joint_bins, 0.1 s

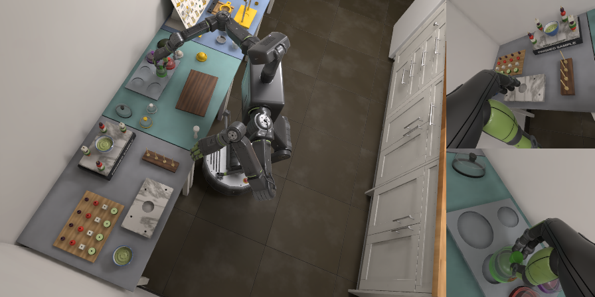R joints 78 57 -86 92 66 -51 33, 574 -289 120, -1 2 -100, 99 17 -1, 13, tips 15 33 124, 24 62 126, 6 59 125, -10 43 56, -22 42 51. L joints 105 93 -53 133 -83 105 -131, 292 368 386, 0 -1 -100, -98 -19 0, 96, tips 15 12 123, 21 -106 124, 4 -106 125, -13 -107 122, -28 -104 102. Torso joints 429. Base. Camera 354 901 1593, -10 -41 -91, -99 -2 12

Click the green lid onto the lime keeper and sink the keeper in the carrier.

125 129 130 123 139 132 120 0 128 128 128 128 128 128 128 128 128 128 128 128 128 128 128 128 128 128 128 128 128 128 255 128 128 128 128 128 128 128 128 128 128 128 128 128 128 128 128 128 128 128
